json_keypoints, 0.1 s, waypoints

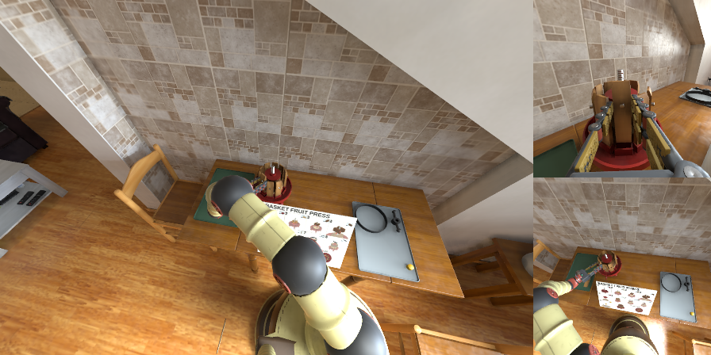R 643 288 936, 73 -67 -14, -68 -74 0, 35. Base. Camera 53 205 1748, 61 5 -79, 9 -100 0
{"arm": {"points": [555.0, 368.3, 952.1, 661.1, 308.1, 935.8, 624.1, 267.7, 936.0]}, "base": [0.0, 0.0, 0.000]}

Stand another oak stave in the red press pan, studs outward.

{"arm": {"points": [554.8, 369.9, 944.1, 657.8, 306.3, 927.8, 627.3, 273.0, 928.0]}, "base": [-0.1, -0.6, 0.000]}
